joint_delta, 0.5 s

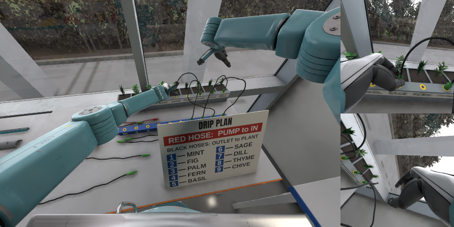R joints 111 12 -122 56 62 -73 36, 687 -266 322, 1 -71 -71, 100 1 0, 23, tips 15 20 124, 15 73 125, 7 44 74. L joints 69 -2 -81 37 24 -29 115, 707 -32 115, 33 -65 -69, -88 -47 3, 1, tips 16 -34 124, 18 -56 125, 7 -45 63. Torso joints 353. Base. Head 0 50. Camera 130 0 605, 64 0 -77, 0 -100 0

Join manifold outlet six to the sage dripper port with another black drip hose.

R499499500497500501499499t500501500i499500500m500499500 L491479502452510530486499t504475490i502524488m500500500 B500500500
